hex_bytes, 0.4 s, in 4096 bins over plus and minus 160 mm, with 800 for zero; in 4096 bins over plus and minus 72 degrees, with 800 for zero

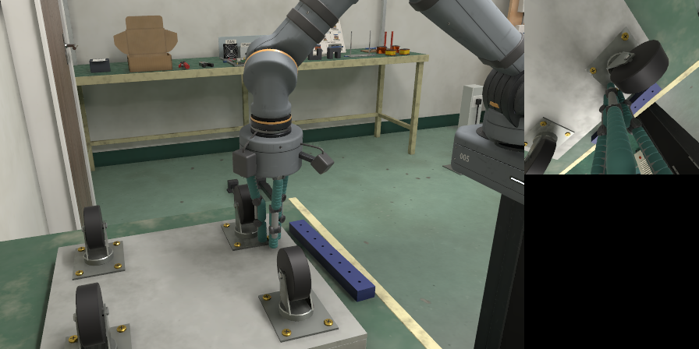R 7 389 715, -1 100 10, -29 -10 95, 14. Base. Camera 1215, -1 36 93, 100 2 0

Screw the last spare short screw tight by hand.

8258007FA7FA7C9A10CF1800800800
